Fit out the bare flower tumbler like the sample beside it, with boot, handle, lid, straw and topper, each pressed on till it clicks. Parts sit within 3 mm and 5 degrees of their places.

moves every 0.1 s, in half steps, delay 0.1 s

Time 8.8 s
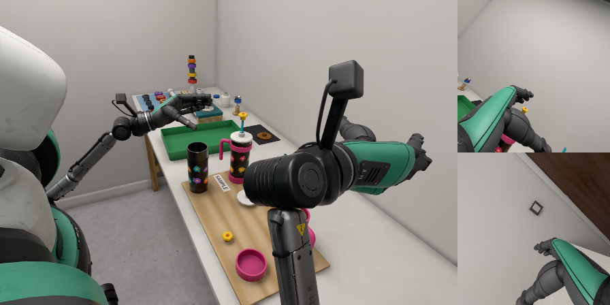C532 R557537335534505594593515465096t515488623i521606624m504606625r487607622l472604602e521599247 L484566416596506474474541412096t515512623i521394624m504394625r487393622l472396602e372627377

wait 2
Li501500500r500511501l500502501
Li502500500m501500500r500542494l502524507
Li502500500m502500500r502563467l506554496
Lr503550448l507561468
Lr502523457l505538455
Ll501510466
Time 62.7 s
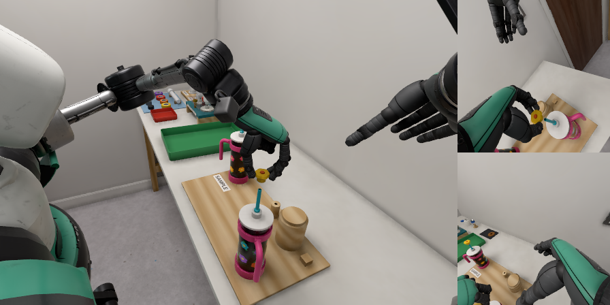C532 R558537336466582546581500559096t515488623i521606624m504606625r487607622l472604602e532568255 L520568349500600503401501489022t515473624i524436625m506436625r490458556l478458551e442548405

hold
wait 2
L499502498
L499506498
L499510498
L497510499
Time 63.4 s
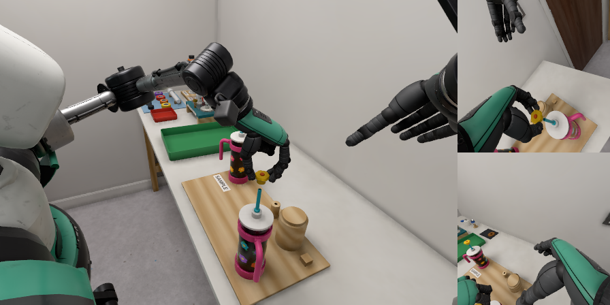C532 R558537335466582546581500559096t515488623i521606624m504606625r487607622l472604602e532568255 L520569349500600503401501489022t515473624i524436625m506436625r490458556l478458551e442549405

L497510499
L499510498501500502500
L499512498
L499512498
L500512500
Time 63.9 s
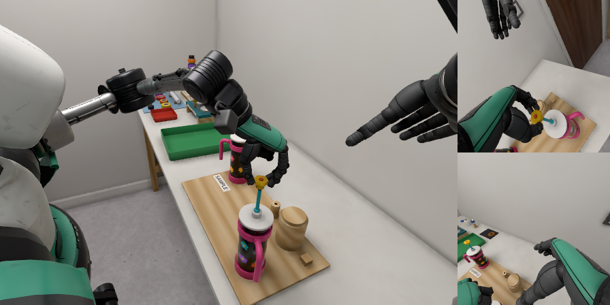C532 R558537335466582546581500559096t515488623i521606624m504606625r487607622l472604602e532568255 L520572349500600503401500489022t515473624i524436625m506436625r490458556l478458551e442550406

L500510500
L498510501
L498510501
hold
hold
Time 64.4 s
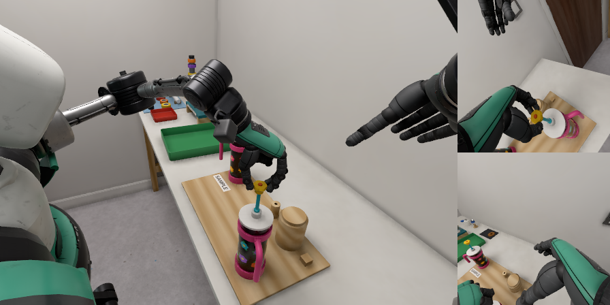C532 R558537335466582546581500559096t515488623i521606624m504606625r487607622l472604602e532568255 L520576349500600504401500489022t515473624i524436625m506436625r490458556l478458551e442552406

hold
L499502498t500490498i499505499m500504499
Lt500499500i500501500m500501500
Lt500501500i500499500m500499500
L498500501t500501500i500498500m500498500
Lt500501500i500498500m500498500
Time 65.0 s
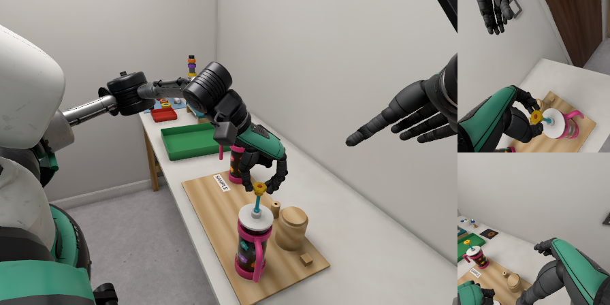C532 R558537335466582546581500559096t515488623i521606624m504606625r487607622l472604602e532568255 L520576349500600503401500489025t515475625i524435626m506435626r490458556l478458551e442552406

Lt500502500i500497500m500497500
Lt500507500i500492500m500491500r500502502l500501501
L500498500t500506500m500492500r500502506l501502505
L500486500497500499500r500500505l500501504
L500472500r500500503l501502504
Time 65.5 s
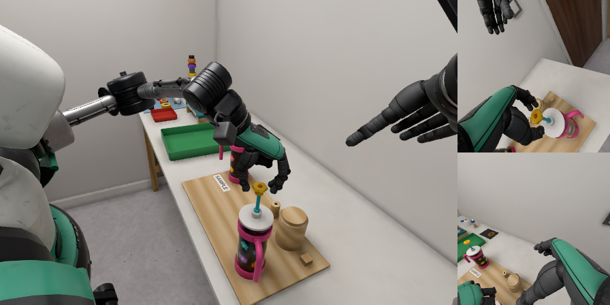C532 R558537335466582546581500559096t515488623i521606624m504606625r487607622l472604602e532568255 L520576349500600503401500489040t515481625i524426626m506426626r490460560l478460554e442552406

L498476501497500499500r500500502l501502503
L499488498r500500502l501501504
Lr500500502
L500498500r500500502
Lr500500502
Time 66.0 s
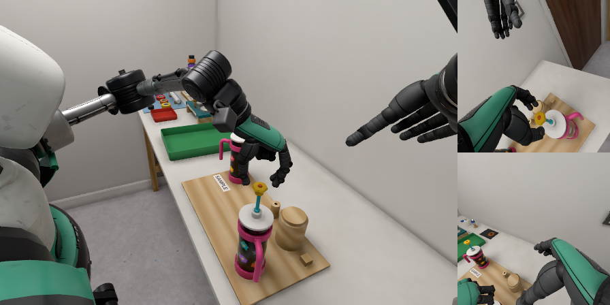C532 R558537335466582546581500559096t515488623i521606624m504606625r487607622l472604602e532568255 L520572349500600502401500489042t515482625i524425626m506425626r490459564l479461559e442551406

hold
Lt500496500i500504500m500503500r500501502
L498498501t500494500i500506500m500506500
L498496501t500494500i500506500
L500496500t500494500i500507500m500506500
Lt500495500i500507500m500506500
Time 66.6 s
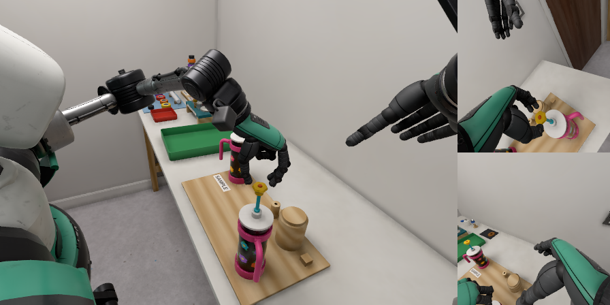C532 R558537335466582546581500559096t515488623i521606624m504606625r487607622l472604602e532568255 L520572349500600502401500489030t515476625i524431626m506430626r490460566l479461559e442551406

Lt500495500i500507500m500506500
Lt500495500i500507500m500506500
Lt500495500i500507500m500506500
Lt500494500i500507500m500506500
Lt500494499i500507499m500506499
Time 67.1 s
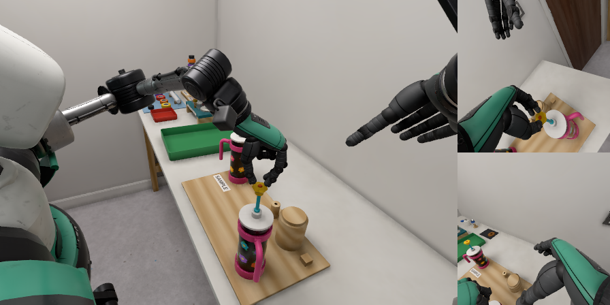C532 R558537335466582546581500559096t515488623i521606624m504606625r487607622l472604602e532568255 L520572349500600502401500489012t515468625i524442626m506440626r490460566l479461559e442551406

L500502500t500494499i499506499m500506499
Lt500495500m500505500
Li500502500m500505500
L498504501t500496500
L498508501t500499500m500501500
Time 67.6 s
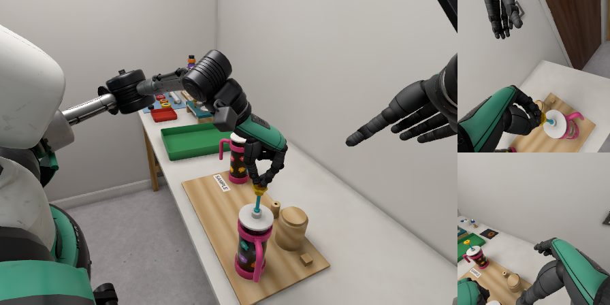C532 R558537335466582546581500559096t515488623i521606624m504606625r487607622l472604602e532568255 L520572349500600502401500489000t515461625i524449625m506448625r490460566l479461559e442551406

L500510500t500494498i499503499m500503499r500499499
L500508500t501488496i498506498m499506498r500500497l500500498
L500512500t502483493i497509497m499508496l501500497
L500516500501500502500r500500497
L501518502t502484494r500500497l501499497
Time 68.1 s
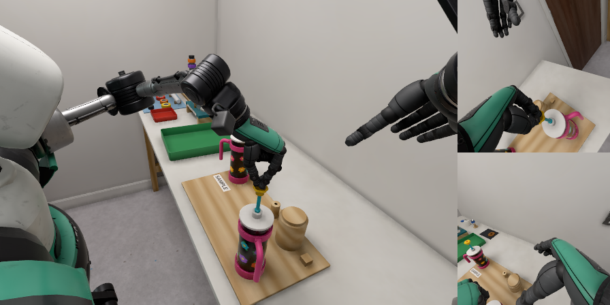C532 R557536335466582546581500559096t515488623i521606624m504606625r487607622l472604602e532568254 L520573349501600501401501489000t515458624i523451625m506451625r490460564l479461557e441552406

L501522502r500500497
L501526502r500500497l500500498
L501530502r500500497l500500498
L502532504l500500498e497504503
L503502503500500500500r500499497l500499498
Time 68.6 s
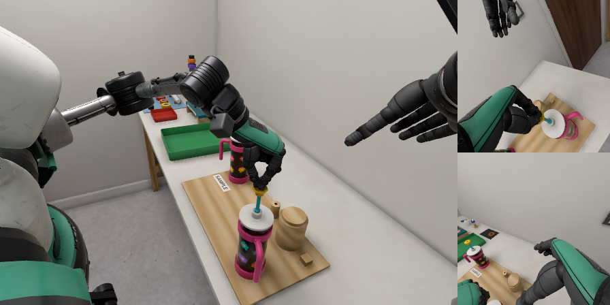C532 R557536335466582546581500559096t515488623i521606624m504606625r487607622l472604602e532568254 L520574348502600501401502489000t515457624i523451625m506452624r490460559l479460553e441552406

L503502503501500502500e502504499
Lt502485494i499507497l500499499
Lt502486495i499507497r500498499l500499499
hold
Lt502485494
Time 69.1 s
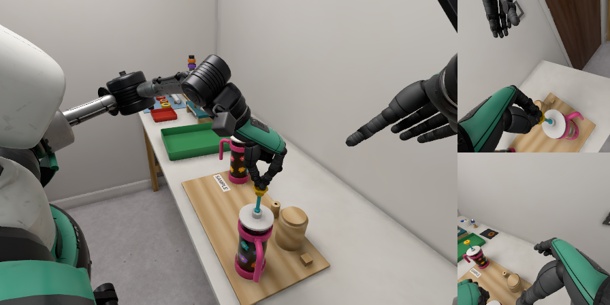C532 R558537335466582546581500559096t515488623i521606624m504606625r487607622l472604602e532568255 L520573349501600502401501489000t515457624i524451625m506451624r490458557l478459551e442552406

L501502502t501487495i497506497m500505497
L501490502499500503500
L499474503
L500472500t502486494m499507496
Lt502485494i498508497
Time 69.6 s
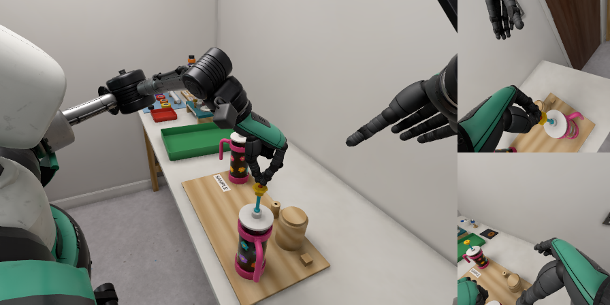C532 R558537336466582546581500559096t515488623i521606624m504606625r487607622l472604602e532568255 L520570349500600501401500489000t515457624i523450625m507451625r490458556l478458551e442551406

hold
hold
Lt501486495m499506497
L494492501t501490496i499504498m499503498
L485474500t500508501i501489502m500488502r500500503l500500502
L469462499t500530502i502470502m501468502r500501504l501503505
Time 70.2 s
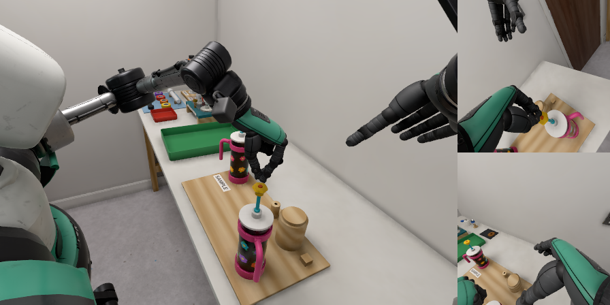C532 R558537335466582546581500559096t515488623i521606624m504606625r487607622l472604602e532568255 L519568349500600501401500489000t515456624i524449625m506450625r490458557l478458551e442550406

L445460499t500538501i500464500m500465501r500502505l501502507
L423464500t500531500i500474499m500473499r500501503
L410472502i498487498r500500502l500500503
L410478502t500506499r500500502l500500502
L417484501
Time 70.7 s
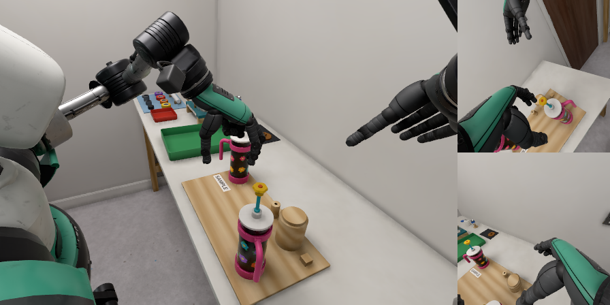C532 R558537335466582546581500559096t515488623i521606624m504606625r487607622l472604602e532568255 L501559349501600501401501489068t515495625i524412626m506411626r490459562l479461558e435547410

L432488501r500500502e466492518
L450492501r500500502e474488510
L469494499
L487498500
Lr500500501
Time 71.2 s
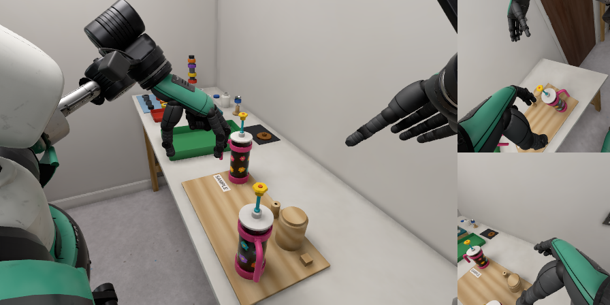C532 R558537335466582546581500559096t515488623i521606624m504606625r487607622l472604602e532568254 L487557349501600502401501489070t515496624i523411626m506411626r490459565l479461560e427545415

L500500500
hold
hold
hold
hold
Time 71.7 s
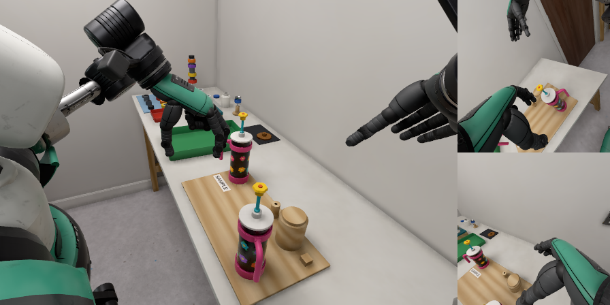C532 R558537335466582546581500559096t515488623i521606624m504606625r487607622l472604602e532568254 L487557349500600502401500489070t515496624i523411626m506411626r490459566l479461560e427545415

R500500500
hold
hold
hold
hold
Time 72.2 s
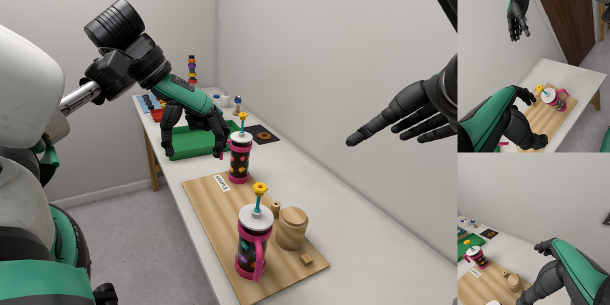C532 R558537335466582546581500559096t515488623i521606624m504606625r487607622l472604602e532568254 L487557349500600502401500489070t515496624i523411626m506411626r490459566l479461560e427545415

done
